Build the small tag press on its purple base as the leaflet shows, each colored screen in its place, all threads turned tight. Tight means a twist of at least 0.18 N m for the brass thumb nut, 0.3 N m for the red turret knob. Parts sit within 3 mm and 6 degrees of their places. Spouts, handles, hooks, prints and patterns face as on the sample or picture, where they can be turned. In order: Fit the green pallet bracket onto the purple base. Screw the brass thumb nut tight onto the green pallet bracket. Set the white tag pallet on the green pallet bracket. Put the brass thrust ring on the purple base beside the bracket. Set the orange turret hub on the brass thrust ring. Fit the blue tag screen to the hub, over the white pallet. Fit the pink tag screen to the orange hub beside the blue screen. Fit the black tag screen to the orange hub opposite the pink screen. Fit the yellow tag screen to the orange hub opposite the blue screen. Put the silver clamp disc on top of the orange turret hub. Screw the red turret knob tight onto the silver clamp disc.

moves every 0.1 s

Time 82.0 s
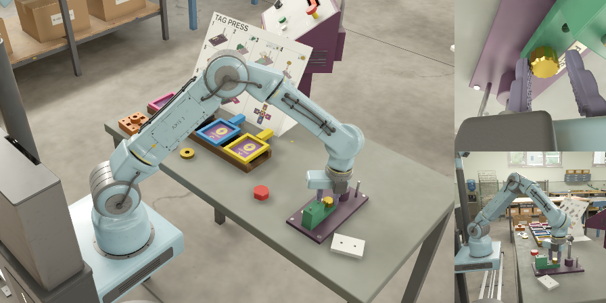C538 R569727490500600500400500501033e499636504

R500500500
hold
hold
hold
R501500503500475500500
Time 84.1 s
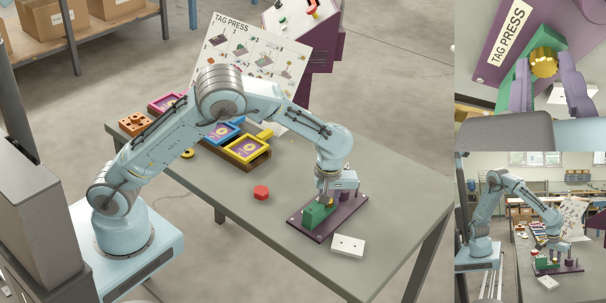C538 R562727491500600499600500498026e495631475

R502500505500540500500
R503500506500553500500
R504500506500556500500
R505500505500558499500
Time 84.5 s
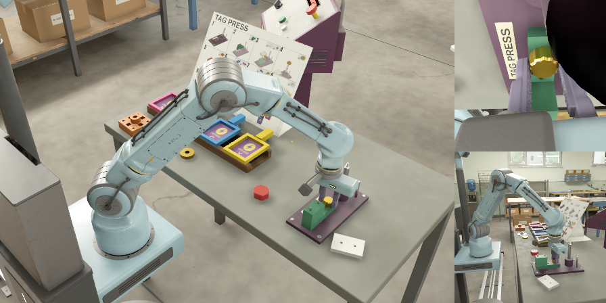C538 R563727493500600499576500435026e496631482

R506500504500559499500
R507500503500560500500
R507500501500559500500
R507500500500559500500
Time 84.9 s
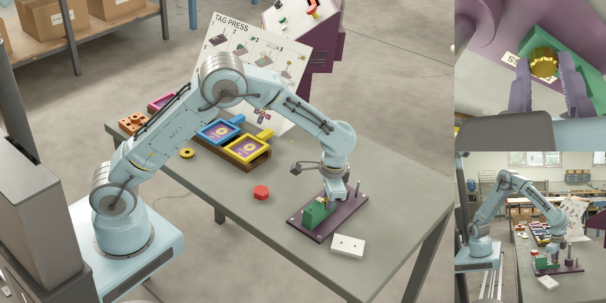C538 R565727494499600500496500400026e497632491

R507500498499559500500
R506500497499559500500
R505500496499558500500
R504500495499558500500e503505514
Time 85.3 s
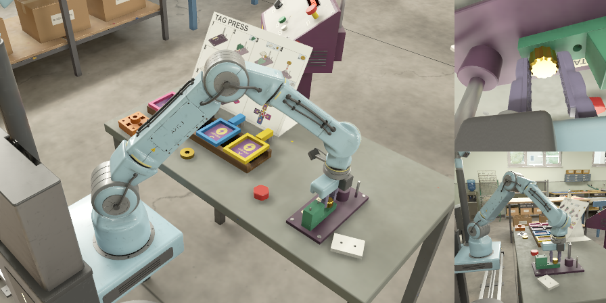C538 R568727492499600500419499441026e498635499

R503501494499559500500e502505514
R502500495500545500510e501505513
R501500498500521500508e500503508
hold
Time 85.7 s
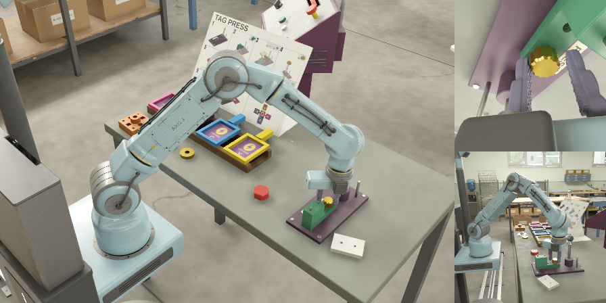C538 R569727491500600500400500501034e498636504

hold
hold
hold
R501500503500475500500
R501500506500450500500
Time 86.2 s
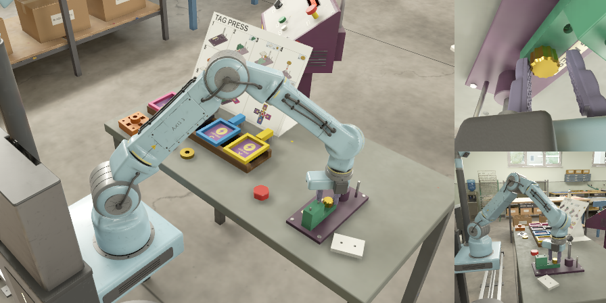C538 R569727491499600500401499486034e499636503

R499500507500442500500
R496500507500442500500
R494500506500441500500
R493500504500442500500
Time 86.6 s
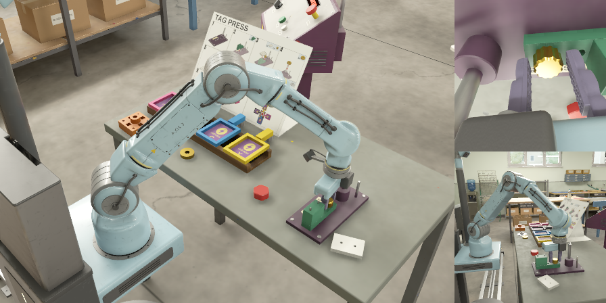C538 R567727494499600500449499414034e498634495

R492500502500441500500
R492500500500442500500
R492500499500441500500
R493500497500442500500
